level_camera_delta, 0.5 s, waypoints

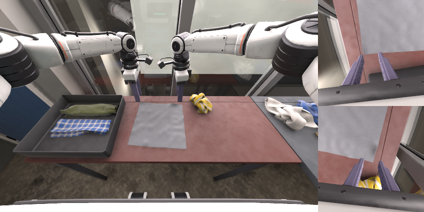R 110 398 419, 10 99 -4, 1 4 100, 42. L -111 398 419, 5 100 -6, -1 -6 -100, 42. Base. Head 0 49. Camera 1280, 0 75 66, 100 0 0

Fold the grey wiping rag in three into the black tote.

R520485468504500512506 L492485469507500505506 B500500500
